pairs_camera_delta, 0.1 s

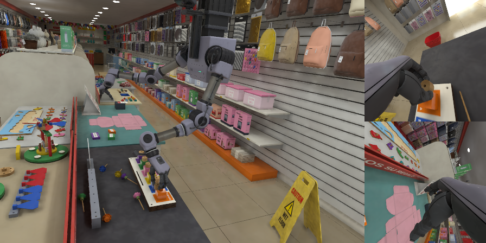R -625 -214 2004, 9 63 77, -85 -36 39, 96, tips 15 -12 123, 26 105 124, 5 106 125, -16 106 122, -40 102 103. L -118 303 1152, -10 96 28, -77 -25 59, 26, tips 15 -25 124, 22 -66 125, 5 -67 126, -12 -43 56, -28 -40 51. Base. Camera 745, 8 -96 -28

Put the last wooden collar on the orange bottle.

R: position x=+0 y=+0 z=+0 | L: position x=+10 y=-12 z=+15 rotation rx=+2.7 ry=-24.2 rz=-7.6 grip=-16 thumb thumb_x=+1 thumb_y=-11 thumb_z=-2 index index_x=+0 index_y=+5 index_z=-1 middle middle_x=+0 middle_y=+7 middle_z=-2 ring ring_x=+0 ring_y=+0 ring_z=+0 little little_x=+0 little_y=+0 little_z=+0 | base forward=+0 left=+0 turn_left=+0.0
